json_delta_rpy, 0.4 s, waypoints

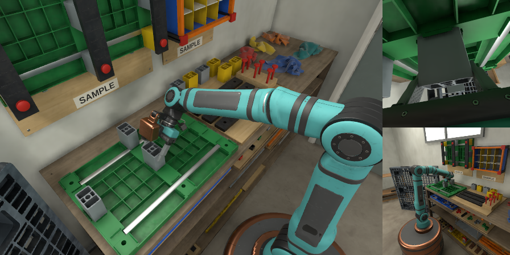R 612 230 92, -7 68 -73, -99 -11 0, 76. Camera 88 510 788, 53 -48 -70, -67 -74 1

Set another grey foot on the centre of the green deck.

{"arm": {"position": {"x": 0.1, "y": 0.4, "z": 0.5}, "grip": 0.78}}
